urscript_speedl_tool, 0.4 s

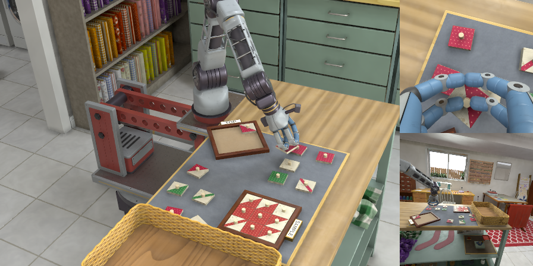R 252 1082 1500, 47 88 -8, -18 1 -98, 0, tips 18 -8 131, 18 5 131, -18 12 130, -18 -12 130. Base. Camera 1154, -3 56 83, 100 6 0

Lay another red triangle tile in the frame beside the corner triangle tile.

speedl(in_tool([-0.174, -0.114, -0.090, -0.25, 0.01, 0.47]), a=5)
rq_move(255)
set_thumb([0.000, -0.004, 0.000])
set_index([0.000, 0.000, 0.000])
set_middle([0.000, 0.000, 0.000])
set_ring([0.000, 0.000, 0.000])
set_base([0.000, 0.000, 0.000])
